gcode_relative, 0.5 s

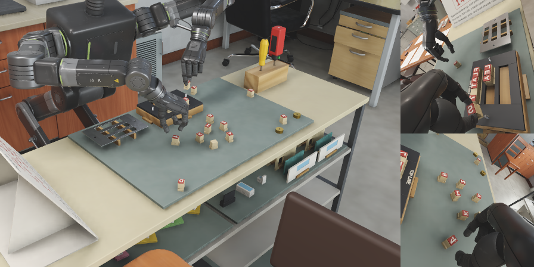R 613 -87 78, -1 1 -100, 44 90 1, 15, tips 15 26 124, 15 68 126, 6 44 74, -10 41 66, -22 40 60. L 447 127 111, 4 -7 -100, -49 87 -8, 5, tips 15 -32 124, 16 -60 125, 6 -44 63, -10 -42 56, -22 -41 51. Base. Camera 1498 -897 793, -59 62 -52, 70 71 4

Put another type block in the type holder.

T1 G91 G1 X52.9 Y-40.1 Z-5.2 A-0.2 B0.1 C-35.6 S14.8
T2 G91 G1 X-4.8 Y-37.6 Z0.2 A-1.2 B-0.8 C35.7 S0.0
T2 M100 (thumb) 1.1 -0.6 -0.3
T2 M100 (middle) 0.1 -1.0 -0.9
T2 M100 (ring) 0.1 -1.1 -1.1
T2 M100 (little) -0.3 -1.0 0.1
